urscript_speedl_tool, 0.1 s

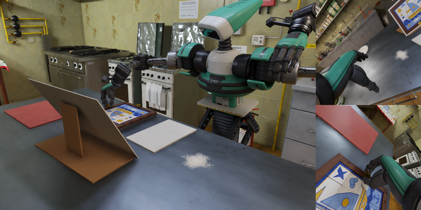R -265 417 1184, -2 100 1, -79 -3 62, 17, tips 14 30 124, 24 62 125, 6 64 125, -11 43 56, -22 42 51. L 375 161 727, -11 99 -12, 68 16 72, 96, tips 15 12 123, 21 -106 124, 4 -106 125, -13 -107 122, -28 -104 102. Base. Camera 468, 0 34 94, 100 1 0

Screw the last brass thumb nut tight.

speedl(in_tool([-0.001, 0.000, 0.006, 0.01, -0.01, -0.09]), a=5) # right
rq_move(248) # right
set_thumb([-0.009, -0.070, 0.029]) # right
set_index([0.004, 0.030, 0.018]) # right
set_middle([0.003, 0.042, 0.022]) # right
set_ring([0.000, 0.000, 0.000]) # right
set_little([0.000, 0.000, 0.000]) # right
speedl(in_tool([0.000, 0.000, 0.000, 0.00, 0.00, 0.00]), a=5) # left
rq_move(0) # left
set_thumb([0.000, 0.000, 0.000]) # left
set_index([0.000, 0.000, 0.000]) # left
set_middle([0.000, 0.000, 0.000]) # left
set_ring([0.000, 0.000, 0.000]) # left
set_little([0.000, 0.000, 0.000]) # left
set_base([0.000, 0.000, 0.00])
